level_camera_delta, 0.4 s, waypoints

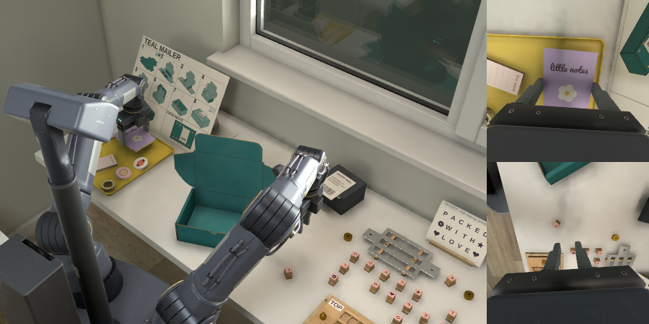R 156 1160 1057, 0 100 0, 57 0 82, 26. L -378 1295 1597, -10 99 10, 69 0 72, 89. Base. Camera 1343, 0 66 75, 100 0 0

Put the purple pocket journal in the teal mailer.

R500500500 L537458352500543500496 B500500500
